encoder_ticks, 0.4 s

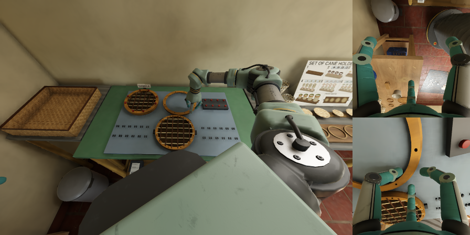R joints 73 58 -93 87 -123 85 -7, 494 -401 48, 0 0 -100, -97 -23 0, 42, tips 0 -29 147, 25 15 147, -25 15 147. L joints 114 77 -95 120 -123 129 -93, 358 401 317, 0 0 -100, 0 -100 0, 142, tips 0 82 147, 71 -41 147, -71 -41 147. Torso joints 418. Base. Head -30 53. Camera 89 -38 645, 52 -31 -80, -51 -86 0
2877,2707,987,3040,645,3016,1968,42,0,-29,147,25,15,147,-25,15,147,3349,2930,962,3413,652,3519,993,142,0,82,147,71,-41,147,-71,-41,147,418,0,0,2048,1702,2647

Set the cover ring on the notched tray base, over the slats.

2849,2695,990,3017,646,2985,1973,36,0,-26,146,21,12,145,-22,12,145,3349,2930,962,3413,652,3520,993,142,0,82,147,71,-41,147,-71,-41,147,418,0,0,2048,1702,2647
